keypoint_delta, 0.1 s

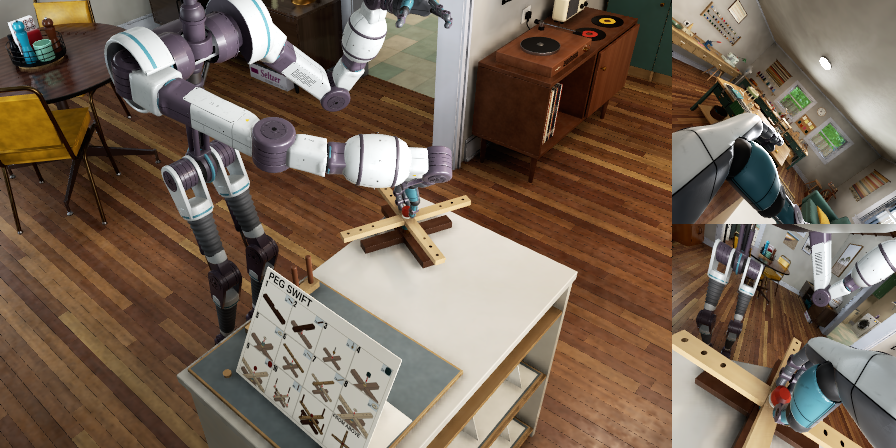R 153 1214 1532, 0 100 -1, -39 1 92, 24, tips 21 37 153, 34 83 155, 9 79 155. L 219 767 1870, 2 12 -99, -100 2 -2, 119, tips 21 14 152, 30 -130 154, 6 -130 154. Base. Camera 1329, -4 64 77, 100 6 0

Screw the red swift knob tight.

R499500500490500513511500481t503527491i498482495m499488494 L500500500 B500500500
